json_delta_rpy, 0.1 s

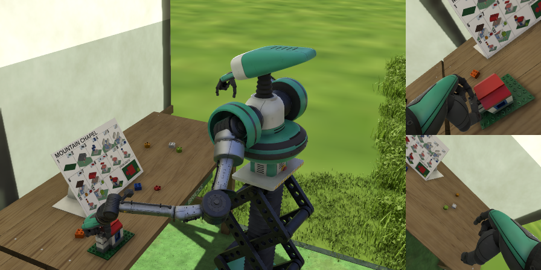R 441 -349 1093, 0 0 -100, 92 39 0, 49, tips 15 3 124, 15 91 125, 7 44 74, -10 40 66, -22 39 59. L 296 628 848, 1 -11 -99, -99 -14 1, 8, tips 18 -31 107, 18 -62 108, 6 -45 65, -10 -42 57, -21 -41 52. Base. Camera -656 1312 1798, 54 -72 -43, -79 -61 3

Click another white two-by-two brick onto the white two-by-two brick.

{"left": {"position": {"x": 0.1, "y": -0.2, "z": -2.3}, "grip": 0.00}}
